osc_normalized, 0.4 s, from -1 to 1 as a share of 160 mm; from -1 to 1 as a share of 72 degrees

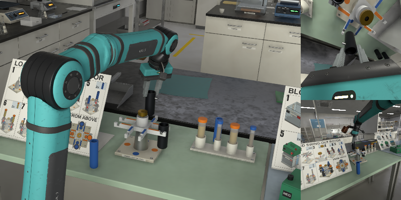R 660 -302 1004, 27 12 -96, -41 91 0, 36. Camera -808 -219 1570, 92 -5 -38, -3 -100 6

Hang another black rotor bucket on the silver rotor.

[0.002, -0.001, -0.073, 0.001, 0.001, -0.007, 0.48]
